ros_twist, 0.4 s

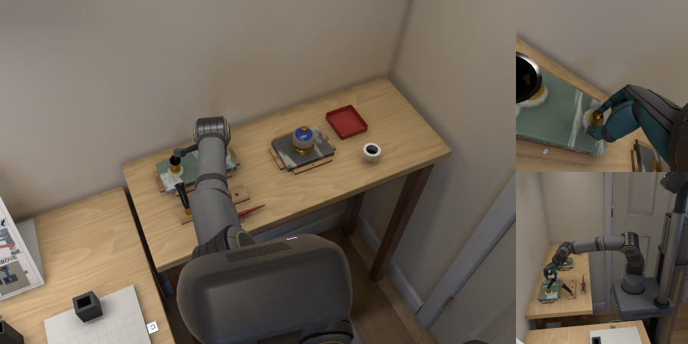R 539 32 38, -2 0 -100, 94 -34 -1, 16, tips 13 20 104, 13 59 105, 6 37 56. Base. Camera -182 220 941, 55 -23 -80, -41 -91 -2

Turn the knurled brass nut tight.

twist: {linear: {x: 0.001, y: 0.000, z: 0.002}, angular: {x: 0.00, y: -0.01, z: 2.09}}
gripper: {position: 0.017}
thumb: {thumb_x: 0.000, thumb_y: 0.000, thumb_z: 0.000}
index: {index_x: 0.000, index_y: 0.000, index_z: 0.000}
middle: {middle_x: 0.000, middle_y: 0.000, middle_z: 0.007}
cmd_vel: {linear: {x: 0.000, y: 0.000}, angular: {z: 0.000}}
